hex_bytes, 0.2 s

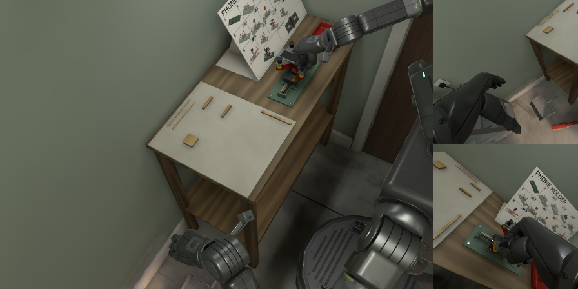R 187 981 929, -5 100 3, -84 -6 54, 2, tips 16 34 124, 16 56 125, 7 45 62, -10 43 56, -22 42 51. L -137 938 294, 0 100 0, 82 0 -57, 96, tips 15 12 123, 21 -106 124, 4 -106 125, -13 -107 122, -28 -104 102. Base. Camera 1926, -9 84 54, 99 10 0

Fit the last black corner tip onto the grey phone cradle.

8007F384A800800800FFF8028117F28007F27F38008008008008008008008008007FE8047FF800800800000800800800800800800800800800800800800800800800800800800
